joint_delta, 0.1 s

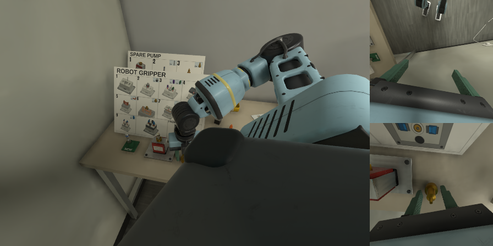R joints -36 106 32 130 77 -62 -76, 343 -363 27, 1 0 -100, -76 -65 -1, 45. L joints 168 17 -129 106 140 -67 59, 424 85 294, 0 0 -100, 0 100 0, 110. Torso joints 434. Base. Head -56 42. Camera 145 -69 531, 41 -61 -67, -83 -56 0

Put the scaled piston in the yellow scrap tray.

R567470511523546434538500
